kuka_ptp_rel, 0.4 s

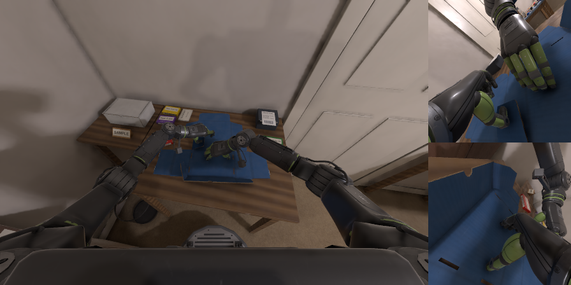R joints 46 24 -67 79 74 -51 -55, 487 -21 774, 19 1 -98, 0 100 1, 95, tips 13 -9 123, 18 101 125, 3 100 125, -12 102 122, -28 99 105. L joints 42 16 -41 52 100 -50 -89, 593 38 803, 28 -38 -88, -18 88 -44, 32, tips 16 -14 108, 16 -78 108, 6 -44 74, -10 -40 66, -21 -39 60. Torso joints 450. Base. Head 0 52. Camera 96 -1 1412, 61 0 -79, 0 -100 0

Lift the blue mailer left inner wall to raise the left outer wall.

R: GRIP(92.4)
L: PTP_REL {A1 0.46, A2 6.96, A3 2.41, A4 2.91, A5 2.56, A6 -5.75, A7 0.43}
L: GRIP(31.9)
L: SET_thumb({thumb_x -0.6, thumb_y 0.4, thumb_z 1.4})
L: SET_index({index_x -1.1, index_y -1.3, index_z 2.3})
